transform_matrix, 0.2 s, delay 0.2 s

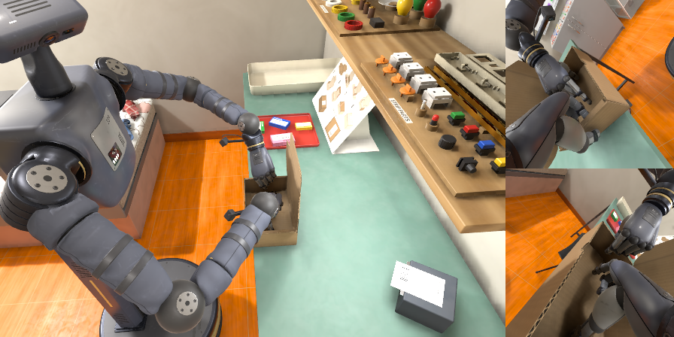R 511 -6 862, 22 1 -97, -2 100 1, 74, tips 14 -15 121, 15 106 123, 6 44 74, -10 41 66, -21 39 59. L 507 124 890, 31 5 -95, 2 100 6, 2, tips 17 -33 124, 17 -55 123, 6 -46 61, -11 -43 56, -22 -42 51. Base. Camera 449 -629 1664, 2 74 -68, 100 -6 -4
right matrix: -0.974 -0.024 0.225 0.511 -0.022 1.000 0.013 -0.006 -0.225 0.008 -0.974 0.862; gripper: 0.074; thumb: 0.014 -0.015 0.121; index: 0.015 0.106 0.123; middle: 0.006 0.044 0.074; ring: -0.010 0.041 0.066; little: -0.021 0.039 0.059
left matrix: -0.949 0.020 0.314 0.507 0.038 0.998 0.051 0.124 -0.312 0.060 -0.948 0.890; gripper: 0.002; thumb: 0.017 -0.033 0.124; index: 0.017 -0.055 0.123; middle: 0.006 -0.046 0.061; ring: -0.011 -0.043 0.056; little: -0.022 -0.042 0.051
base: 0.000 0.000 0.000

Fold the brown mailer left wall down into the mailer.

right matrix: -0.975 -0.022 0.220 0.511 -0.022 1.000 0.002 -0.010 -0.220 -0.003 -0.975 0.849; gripper: 0.060; thumb: 0.019 -0.008 0.123; index: 0.019 0.092 0.127; middle: 0.006 0.044 0.073; little: -0.021 0.039 0.058
left matrix: -0.951 0.028 0.308 0.509 0.036 0.999 0.021 0.127 -0.307 0.031 -0.951 0.914; gripper: 0.015; thumb: 0.017 -0.024 0.124; index: 0.016 -0.067 0.124; middle: 0.006 -0.045 0.065; ring: -0.010 -0.042 0.059; little: -0.022 -0.041 0.053
